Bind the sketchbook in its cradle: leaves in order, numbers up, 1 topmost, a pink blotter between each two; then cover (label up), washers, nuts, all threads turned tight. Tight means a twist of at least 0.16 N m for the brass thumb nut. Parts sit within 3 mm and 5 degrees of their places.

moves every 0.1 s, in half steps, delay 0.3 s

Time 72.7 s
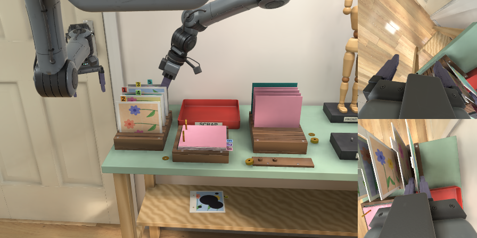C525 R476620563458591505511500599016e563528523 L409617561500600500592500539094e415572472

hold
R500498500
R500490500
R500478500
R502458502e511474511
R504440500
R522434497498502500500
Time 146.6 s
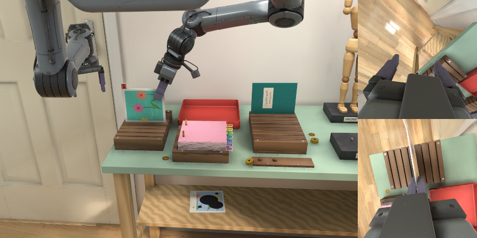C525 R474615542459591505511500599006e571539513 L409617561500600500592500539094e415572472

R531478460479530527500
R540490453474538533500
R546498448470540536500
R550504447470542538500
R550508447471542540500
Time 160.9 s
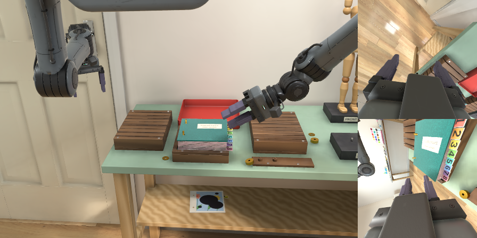C525 R526617493415552501551582526034e618525451 L409617561500600500592500539094e415572472

R417498494524460463500
R417500496524460463500
R421506498524460463500
R428516503524458463500e387568615
R436534508524456463500e373554617
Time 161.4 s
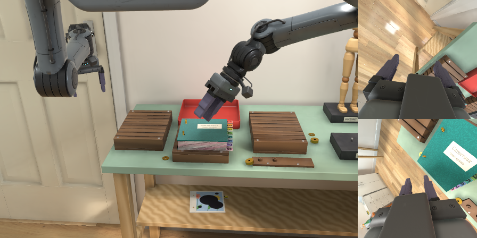C525 R507613491443581487558551563034e611534465 L409617561500600500592500539094e415572472

R445548513522456465500e367528617
R449560512520454467500e364500620
R456566516520454467500e359482610
R464568515517462472500e369478581
R471566512513470478500e396490541
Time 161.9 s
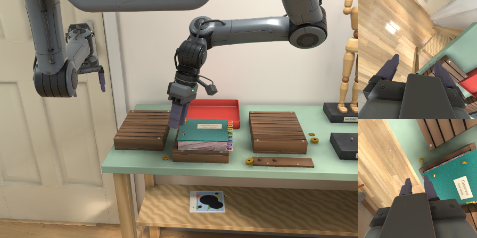C525 R489622493478597490537517591034e581550494 L409617561500600500592500539094e415572472

R485562506508482487500e437504510
R494558501503492494500e473514491
R500548500e496520480
R500536500e504518481
R500522498
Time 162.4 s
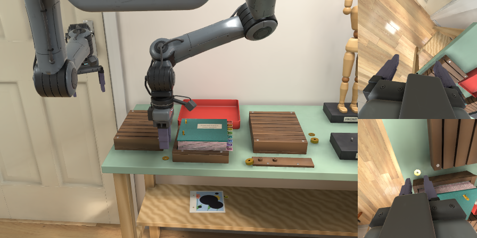C525 R481640497500600500512500599034e551547512 L409617561500600500592500539094e415572472

R500510498
hold
R500500500
hold
hold
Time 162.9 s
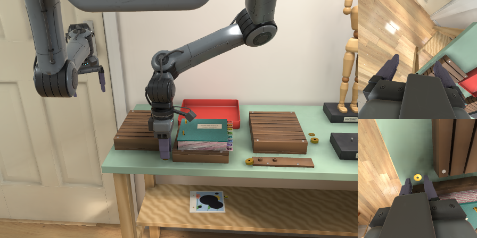C525 R481647496501600500511500599034e550551508 L409617561500600500592500539094e415572472

R500506500
R500512500
R500518500
R500522500
R500518500
R500508498
R500510500500500500466
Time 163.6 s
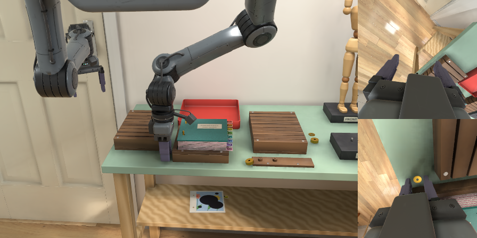C525 R481650497501600500512500599034e549551508 L409617561500600500592500539094e415572472

hold
hold
hold
hold
hold
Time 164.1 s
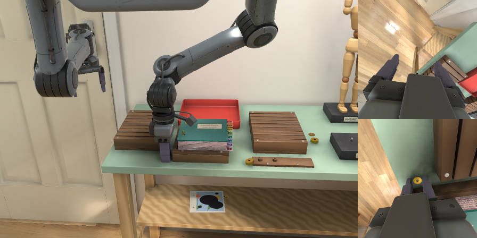C525 R481651497500600500511500599021e550551507 L409617561500600500592500539094e415572472

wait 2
R500498498
R500482500
R497448504500500500500
R501418512500500502500e513476523
R518402518e520450546
R539398521e521416572
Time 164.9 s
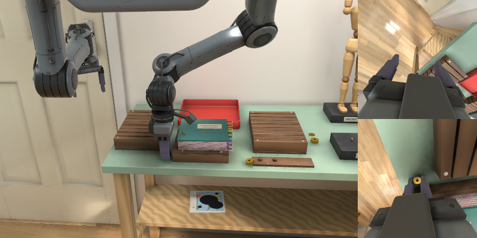C525 R481648496501600500512500599019e550551508 L409617561500600500592500539094e415572472

R559412521e529398575
R568436516e536398560
R553466507500500498500e530436531
R531490502
R510502501500500498500
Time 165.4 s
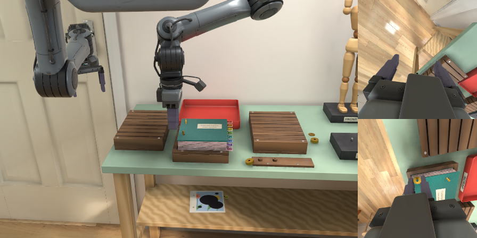C525 R490623501499600501511499599019e556535521 L409617562500600500592500539094e415572472

R502506502
hold
hold
hold
R502516502
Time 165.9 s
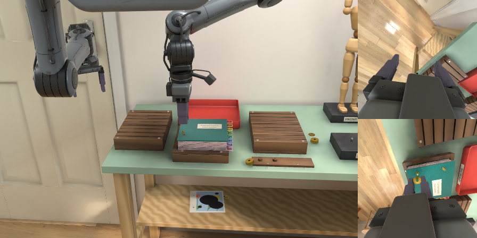C525 R496621502501600500511500599019e561527525 L409617561500600500592500539094e415572472

R502532504
R502536502
R500530500
R500524500
R502520502
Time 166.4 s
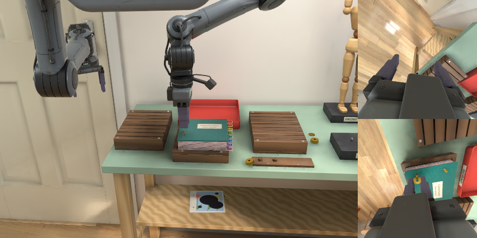C525 R496626503501600500511499599019e561528524 L409617561500600500592500539094e415572472

R500520500
R500520500
R500512500
hold
R500504500500500500500
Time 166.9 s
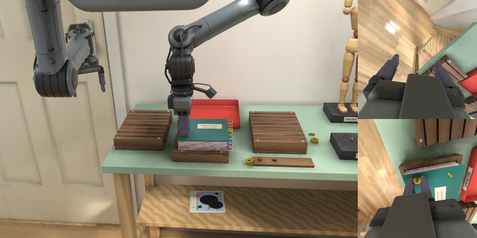C525 R496632502501600500511500599019e561532522 L409617561500600500592500539094e415572472

hold
hold
R500500500500500500500
hold
hold
hold
R500500500500500500511
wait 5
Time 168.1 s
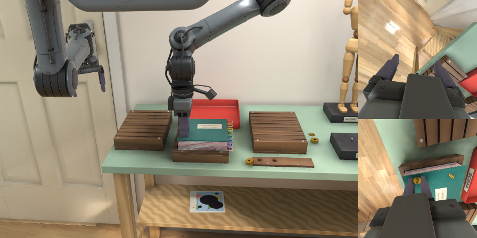C525 R496633502500600500511500599019e561532521 L409617561500600500592500539094e415572472

R500498500
R500490500
R504480501500500500504
R517468504
R539464509
R575476517
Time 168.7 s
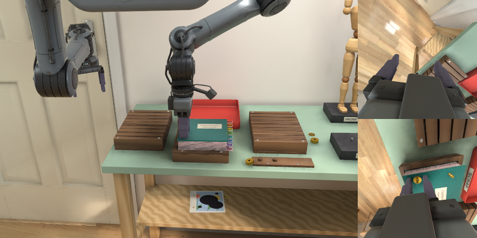C525 R496632502500600500511500599030e562532521 L409617561500600500592500539094e415572472

R602490524
R620500525e608456462
R626504527e611450452
R625506529e605452440
R626508527e595454434
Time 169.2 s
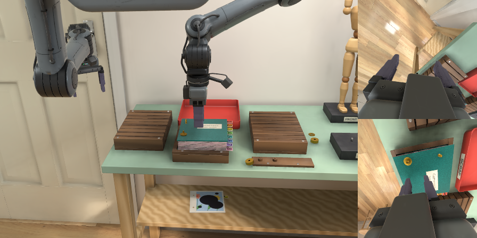C525 R511625506500600500511500599034e578524519 L409617561500600500592500539094e415572472

R627508529
R627508529
R627510529
R627512529e549482427
R627512529
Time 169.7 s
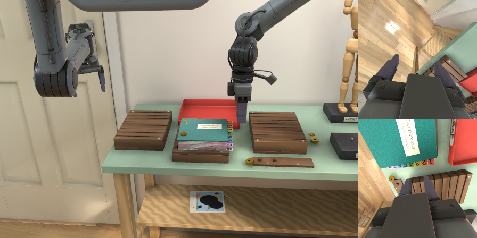C525 R546627514500600500511500599034e605511503 L409617561500600500592500539094e415572472

R627512529
R625514531
R619516530
R606522525
R585532520e495510507
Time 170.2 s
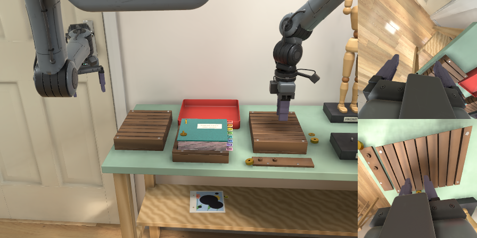C525 R581630521500600500511500599034e617506486 L409617561500600500592500539094e415572472

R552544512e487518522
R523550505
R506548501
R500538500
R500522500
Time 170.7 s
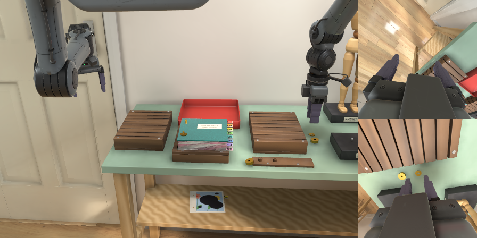C525 R607638528500600500511500599034e617507485 L409617561500600500592500539094e415572472

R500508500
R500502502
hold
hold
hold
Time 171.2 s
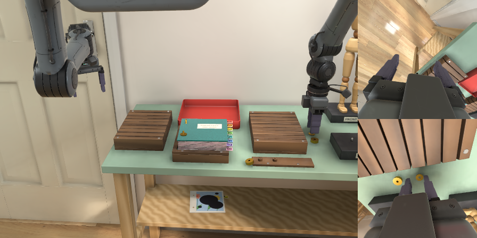C525 R608646528500600500511500599034e614513488 L409617561500600500592500539094e415572472

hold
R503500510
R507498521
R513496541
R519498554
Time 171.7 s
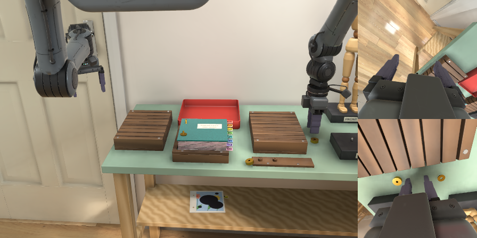C525 R608646528500600500511500599034e614513488 L409617561500600500592500539094e415572472

R517498556
R514500549
R510502529
R506504513
hold
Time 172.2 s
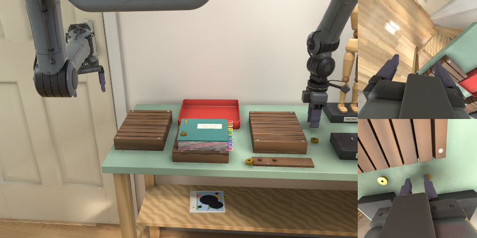C525 R611646539500600500511500599034e610515495 L409617562500600500592500539094e415572472

hold
hold
R500498502
R502498504
R503500506
R500502504
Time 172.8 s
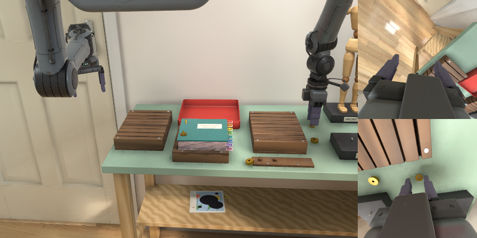C525 R613646543500600500511500599034e607517498 L409617561500600500592500539094e415572472

hold
hold
hold
R500506502
R500512502
